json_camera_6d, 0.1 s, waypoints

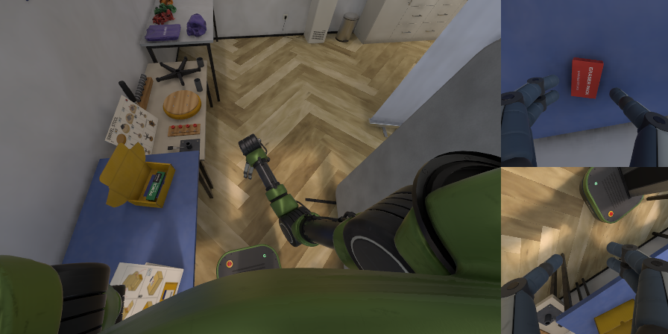R 1 22 921, -8 69 72, -30 67 -68, 59, tips 0 -39 145, 12 38 147, -12 38 147. L -748 643 725, -11 40 91, -38 83 -41, 68, tips 0 43 145, 12 -42 146, -12 -42 146. Base. Camera 992, 0 -49 -87
{"right": {"position": [0.001, 0.022, 0.921], "rotation": [0.949, 0.276, -0.154, -0.304, 0.670, -0.677], "gripper": 0.059, "thumb": [0.000, -0.039, 0.145], "index": [0.012, 0.038, 0.147], "middle": [-0.012, 0.038, 0.147]}, "left": {"position": [-0.748, 0.643, 0.725], "rotation": [0.919, 0.391, -0.061, -0.380, 0.830, -0.409], "gripper": 0.068, "thumb": [0.000, 0.043, 0.145], "index": [0.012, -0.042, 0.146], "middle": [-0.012, -0.042, 0.146]}, "base": [0.000, 0.000, 0.000]}

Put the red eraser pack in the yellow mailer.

{"right": {"position": [0.002, 0.021, 0.922], "rotation": [0.950, 0.274, -0.153, -0.303, 0.672, -0.676], "gripper": 0.060, "thumb": [0.000, -0.039, 0.145], "index": [0.012, 0.038, 0.147], "middle": [-0.012, 0.039, 0.147]}, "left": {"position": [-0.747, 0.657, 0.749], "rotation": [0.919, 0.391, -0.061, -0.380, 0.829, -0.409], "gripper": 0.059, "thumb": [0.000, 0.037, 0.145], "index": [0.012, -0.037, 0.146], "middle": [-0.012, -0.037, 0.146]}, "base": [0.000, 0.000, 0.000]}
